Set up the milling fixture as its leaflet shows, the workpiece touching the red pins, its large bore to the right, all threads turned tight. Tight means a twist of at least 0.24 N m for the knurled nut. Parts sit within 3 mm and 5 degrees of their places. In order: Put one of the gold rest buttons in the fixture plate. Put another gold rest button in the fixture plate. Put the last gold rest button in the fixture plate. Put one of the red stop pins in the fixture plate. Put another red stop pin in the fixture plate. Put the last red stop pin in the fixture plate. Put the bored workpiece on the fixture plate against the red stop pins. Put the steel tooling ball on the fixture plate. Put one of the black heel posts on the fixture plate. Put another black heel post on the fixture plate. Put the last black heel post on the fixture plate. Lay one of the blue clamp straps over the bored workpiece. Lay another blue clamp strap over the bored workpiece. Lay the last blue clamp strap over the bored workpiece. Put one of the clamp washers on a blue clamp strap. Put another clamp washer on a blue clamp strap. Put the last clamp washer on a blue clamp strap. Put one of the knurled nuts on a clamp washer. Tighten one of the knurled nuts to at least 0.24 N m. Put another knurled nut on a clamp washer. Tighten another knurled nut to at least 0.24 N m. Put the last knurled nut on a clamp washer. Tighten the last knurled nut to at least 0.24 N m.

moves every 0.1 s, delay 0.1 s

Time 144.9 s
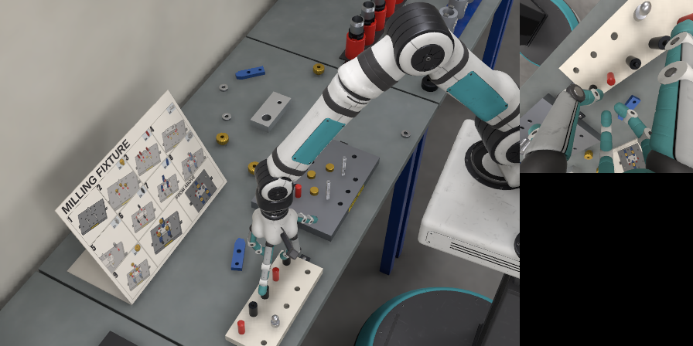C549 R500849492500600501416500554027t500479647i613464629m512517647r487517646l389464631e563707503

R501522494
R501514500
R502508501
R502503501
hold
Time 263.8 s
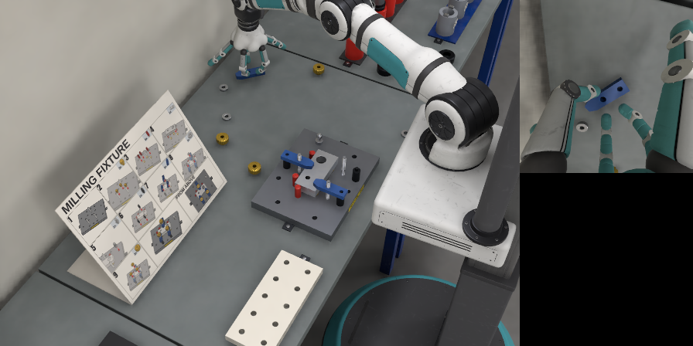C549 R485864669500600500528500404041t500471647i612463629m517523647r483523646l390464632e543762595

R501510498
R500506499
R500504499
hold
hold
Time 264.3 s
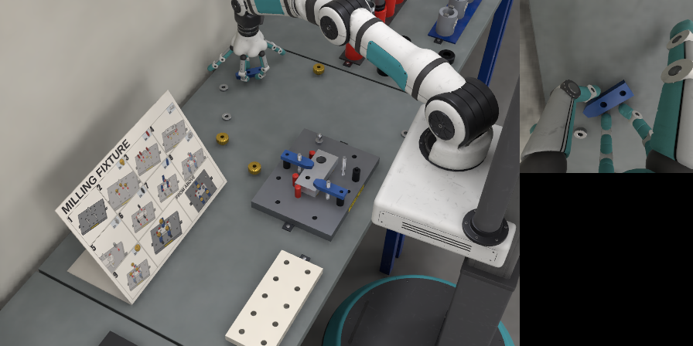C549 R484869668500600499528499404041t500471647i612463629m517523647r483523646l390464632e543766595

Rt500503500m499498500r501499500l497499497
Rt500506500m497496500r503496500
Rt500509500m495493500r505493500
Rt500511500m493491500r506491500
Rt500506500m494491500r507491500
Rt500506496i499501501m497496497r502497497l498499498
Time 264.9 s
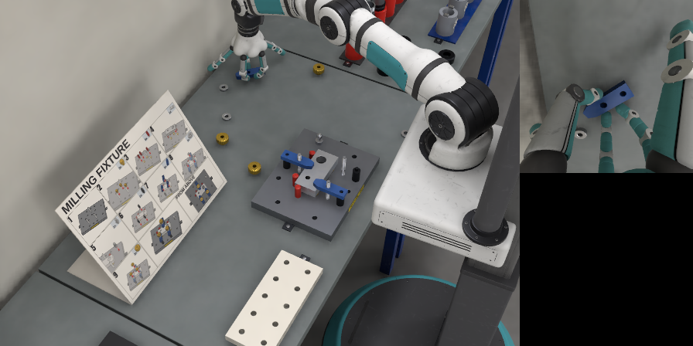C549 R484869668500600499528499404028t500479648i612463629m513518647r487518647l390464631e543766595

Rt500515490i495502504m493490492r507490492l501500501
Rt500523484i494502505m490485487r509486488l504501504
Ri494502505r509485489l507502506
Ri494502505m491484489l507502506
Ri494502505m492483489r508484490l506502505
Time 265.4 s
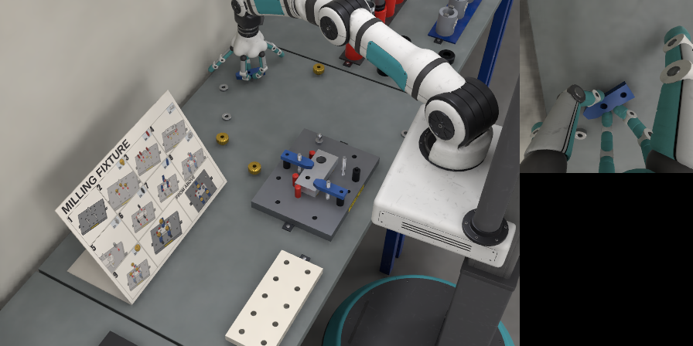C549 R484869668500600499528499404023t500481646i607465634m510517646r489517645l393465634e543766595

Ri494502504l505501503
Ri494502504l503501502
R501497499i494502504
R501493499i493502504m493483490r507484490l499500499
R501488498i493502504
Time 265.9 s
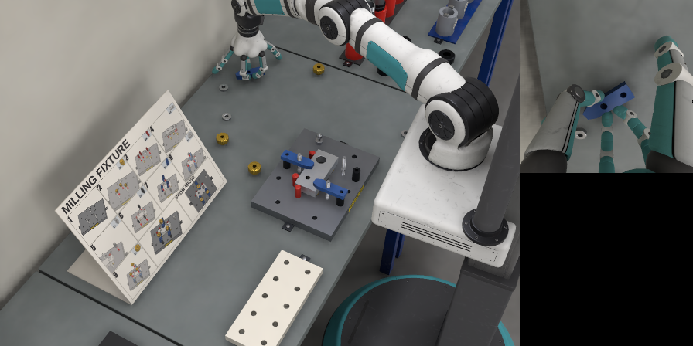C549 R485869668500600499528499404023t500481646i599468640m510517645r489517645l403468642e543766595

R502480496i493502504
R504474493
R509478483
R515485471
R516492469t500522486i499501500m494483490r506484491
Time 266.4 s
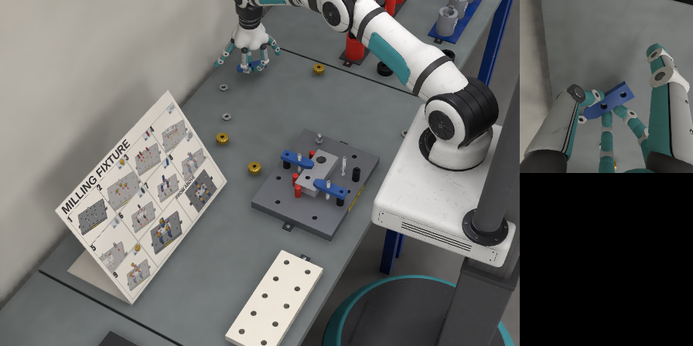C549 R486860665499600500528500404023t500481646i590470645m511517645r489517645l405469643e544752593

R513500475
R509506483
R504505492
R502502498
Rm494482490r505483491
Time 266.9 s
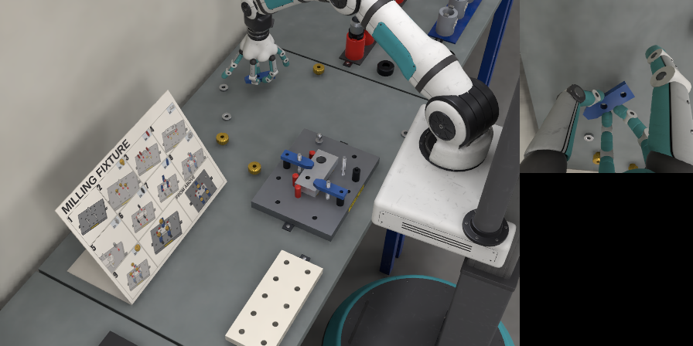C549 R492860654499600500528500404023t500481646i589471645m511516645r489517645l405469643e546740589

R501499499
hold
hold
B495501500
Rm495482490r505483491 B484501500
B470502500
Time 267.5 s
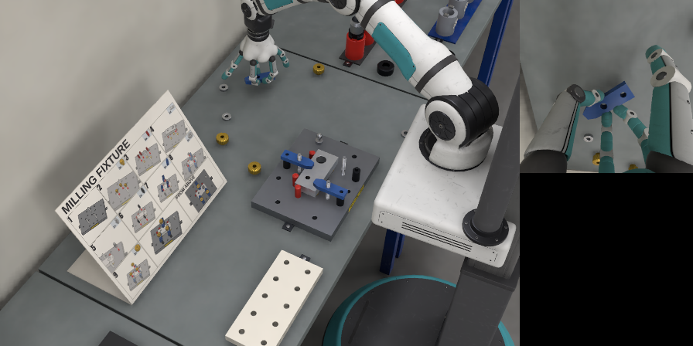C549 R492861653500600499528499404023t500481646i589471645m511516645r489516645l405469643e546740589

B463502500
B467502500
B482501500
hold
Rm496481490r504483491
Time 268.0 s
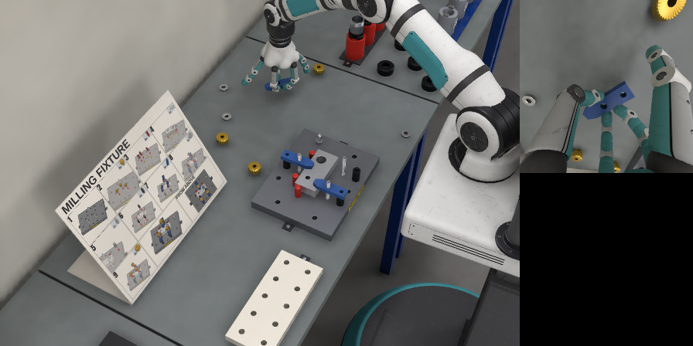C549 R507860645499600500528500404023t500481646i589471645m511516645r489516645l405469643e559740581

hold
hold
hold
hold
hold
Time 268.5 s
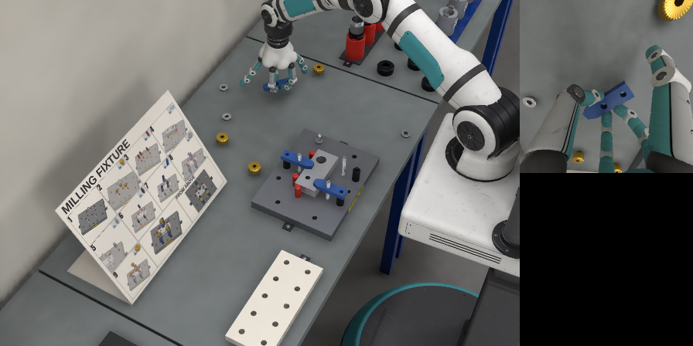C549 R505861646500600499528500404023t500480646i589471645m511516645r489516645l405469643e559740582

R500493499
R501485498501502500500
R504474494501505500500m496482490r503483491
R507466488500508500500
R512464477500510500500
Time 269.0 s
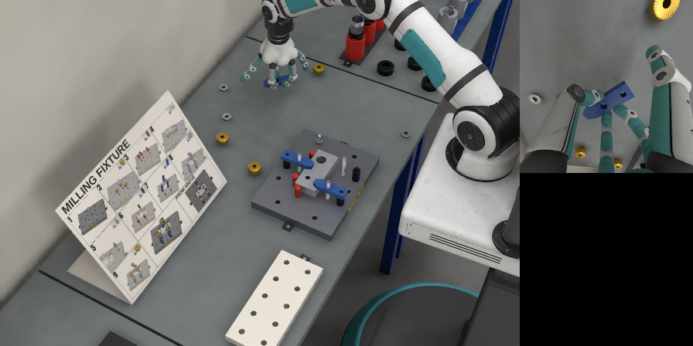C549 R506855645500600500524500403023t500480646i589471645m511516645r489516645l405469643e560735580

R517469466500511499500
R520477459500511499500
R522485456500511500500
R523492455499511500500
R524496454499511500500m497482490r502483491
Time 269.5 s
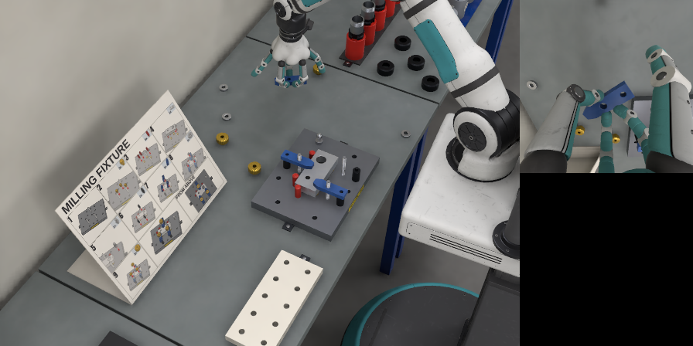C549 R514842627500600501504501400023t500480646i589471645m511516645r489516645l405469643e567714568

R524498454499511500500
R524498454500512499500
R523499454500512499500
R523499454499511500500
R524499454499511500500t500523485m498482491r502483492
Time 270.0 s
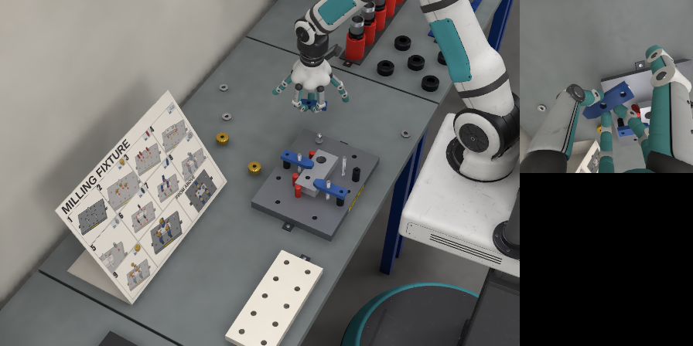C549 R526841602500600501482501402023t500480646i589471645m511516645r488516645l405469643e574701554

R524499454499511500500
R524499454499511500500
R524498455500512500500
R523499456500511500500
R522501459499510500500
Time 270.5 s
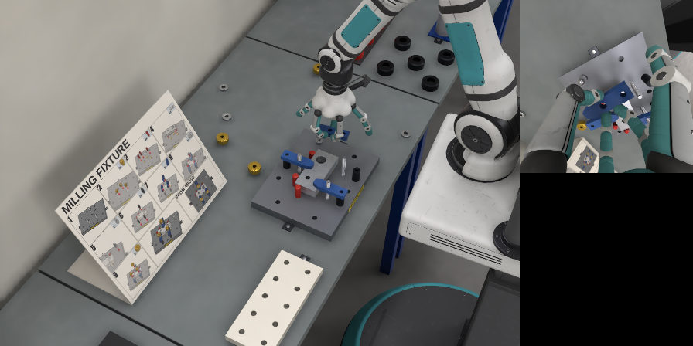C549 R539841577500600501462501408023t500480646i589471645m511516645r488515645l405469643e582693541

R516506470499508499500
R510510483499506499500
R504509493
R502506499m499482491r501484492
hold
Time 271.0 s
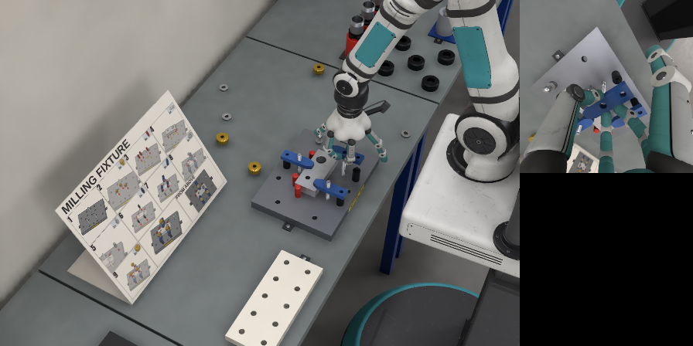C549 R545844563501600500450501414023t500480646i589471645m511516645r488515645l405469643e584691537

hold
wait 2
R501499500
hold
R501500501
hold
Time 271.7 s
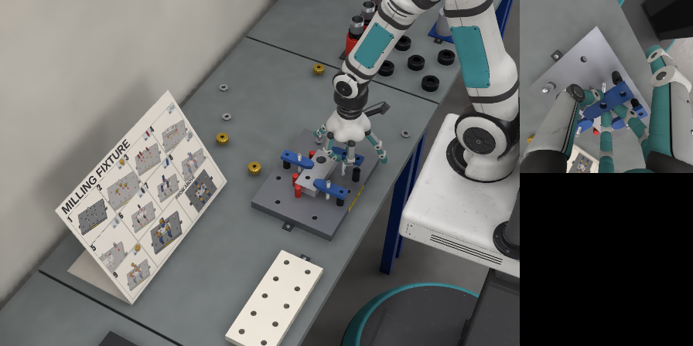C549 R545845563501600500450500413023t500480646i589471645m512515645r488515645l405469643e583692538

hold
Rm500482492r500484493
hold
hold
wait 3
R502499501501500500500
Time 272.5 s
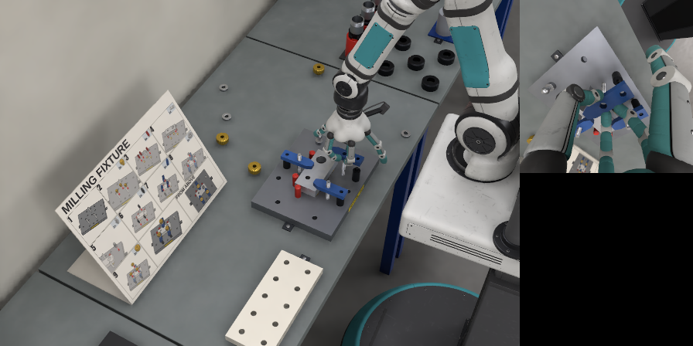C549 R545846563501600500450500413023t500480646i589471645m512515645r488516645l405469643e583692538

R502500501503500499500
R501502501503500498500
R501503501t500524484r499484493
R501504501
R501505500
